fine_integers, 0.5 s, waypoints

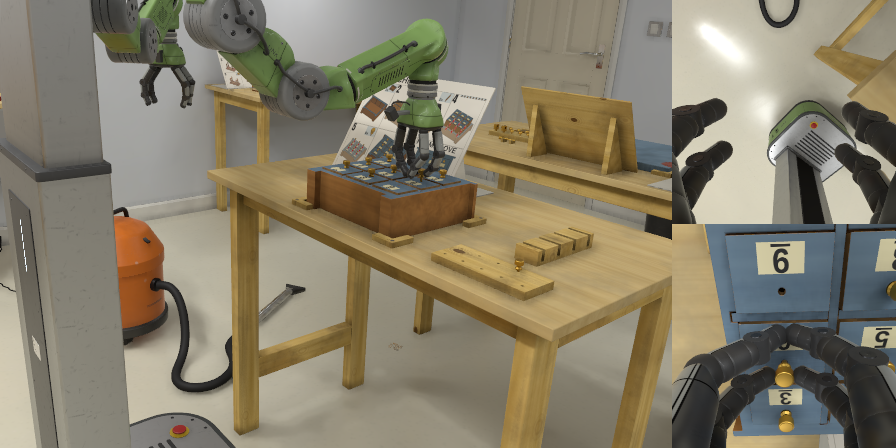R 535 -222 119, 0 0 -100, 0 100 0, 0, tips 18 -5 146, 18 8 146, -18 14 146, -18 -14 146. L 325 512 175, 0 0 -100, 64 -77 0, 83, tips 18 49 146, 18 -50 146, -18 -49 147, -18 50 147. Base. Camera -399 -1126 435, 59 74 -32, 79 -62 4
53527,-22151,11880,40,31394,51,0,1833,-460,14597,1842,826,14602,-1842,1396,14631,-1842,-1394,14632,32535,51238,17537,29512,10741,33,8300,1849,4941,14638,1842,-4959,14610,-1842,-4917,14680,-1842,4989,14695,0,0,0

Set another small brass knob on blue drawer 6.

53528,-22136,11098,43,31390,50,0,1833,-221,14490,1842,486,14476,-1842,899,14473,-1842,-910,14477,32538,51236,17533,29511,10740,20,8365,1849,5041,14636,1842,-4966,14604,-1842,-4974,14601,-1842,5049,14689,4,-1,0
